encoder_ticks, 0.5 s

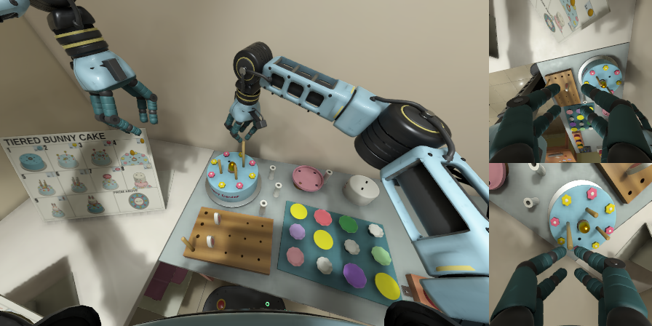R joints 95 12 -81 69 -92 90 118, 558 6 238, 14 14 -98, -50 86 5, 10, tips 19 -13 131, 19 13 131, -19 14 131, -19 -13 131. L joints 145 47 -126 92 -46 96 10, 443 233 362, -8 -16 -98, 89 -46 0, 29, tips 19 23 131, 19 -22 131, -19 -22 131, -19 23 131. Torso joints 681. Base. Camera 132 0 579, 66 -1 -75, -1 -100 0
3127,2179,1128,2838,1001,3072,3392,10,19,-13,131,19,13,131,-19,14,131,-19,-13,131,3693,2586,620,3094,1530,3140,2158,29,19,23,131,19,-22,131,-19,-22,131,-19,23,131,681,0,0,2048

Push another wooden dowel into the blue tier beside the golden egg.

3123,2178,1125,2837,999,3068,3393,0,19,-6,131,19,4,131,-19,4,131,-19,-6,131,3693,2586,620,3094,1530,3140,2158,29,19,23,131,19,-23,132,-19,-23,132,-19,23,131,681,0,0,2048
